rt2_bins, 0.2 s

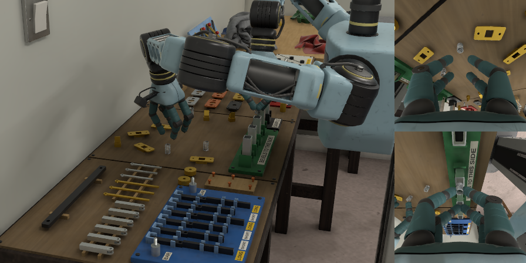R 279 -38 117, 0 22 -97, -100 0 0, 8, tips 18 -13 130, 19 11 131, -19 6 128, -19 -5 128. L 473 41 62, -11 -19 -97, 87 -50 0, 24, tips 19 21 131, 19 -20 131, -19 -20 131, -19 20 131. Base. Camera 90 1297 573, 23 -90 -37, -97 -26 2

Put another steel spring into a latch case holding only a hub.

0 128 128 124 128 128 128 255 128 128 128 128 128 128 128 128 128 128 128 128 128 128 117 128 128 128 199 128 128 128 128 128 128 128 128 128 128 128 128 128 128 128
